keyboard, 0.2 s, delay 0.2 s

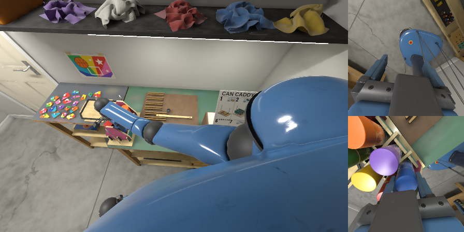R -353 723 377, 0 100 0, 83 0 -56, 51. L -261 856 -47, 0 100 0, 86 0 51, 94. Base. Head -28 58. Camera 1741, 0 85 53, 100 0 0

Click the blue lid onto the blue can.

R> r1 w1 z15
